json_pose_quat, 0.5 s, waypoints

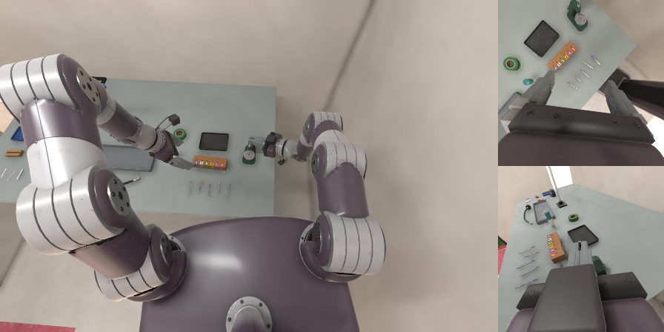R 557 -66 944, 50 83 -26, 86 -51 1, 3. L 423 184 1089, 17 -40 -90, -92 -39 0, 94. Camera 7 -5 1764, 46 -4 -89, -8 -100 0
{"right": {"position": [0.557, -0.066, 0.944], "rotation": [0.295, -0.688, -0.396, -0.531], "gripper": 0.003}, "left": {"position": [0.423, 0.184, 1.089], "rotation": [0.125, 0.812, -0.540, 0.185], "gripper": 0.094}}

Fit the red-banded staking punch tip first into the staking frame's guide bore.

{"right": {"position": [0.557, -0.066, 0.922], "rotation": [0.294, -0.693, -0.395, -0.526], "gripper": 0.000}, "left": {"position": [0.423, 0.185, 1.089], "rotation": [0.124, 0.812, -0.540, 0.185]}}
